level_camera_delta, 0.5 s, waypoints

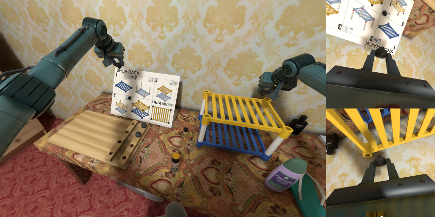R 476 307 546, 22 77 60, -93 -1 36, 30. L -221 215 658, 6 77 64, -100 0 9, 30. Base. Camera 562, 0 60 80, 100 0 0

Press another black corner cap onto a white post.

R551508511501507500470 L500500500500500500470 B500500500
